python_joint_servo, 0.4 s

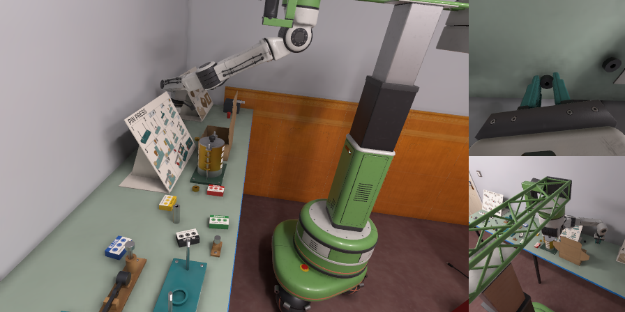R joints -11 60 89 54 -55 -69 -64, 880 -210 33, 17 4 -98, -25 97 0, 26. Torso joints 537. Base. Camera 468 1191 586, 3 -90 -44, -99 -9 10
arm.servo_j([-0.196, 1.044, 1.553, 0.947, -0.959, -1.201, -1.118])
arm.gripper.move(0.026)
torso.move(0.537)
base.move(0.000, 0.000, 0.000)

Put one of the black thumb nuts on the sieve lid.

arm.servo_j([-0.274, 1.183, 1.559, 1.176, -1.044, -1.369, -1.205])
arm.gripper.move(0.001)
torso.move(0.536)
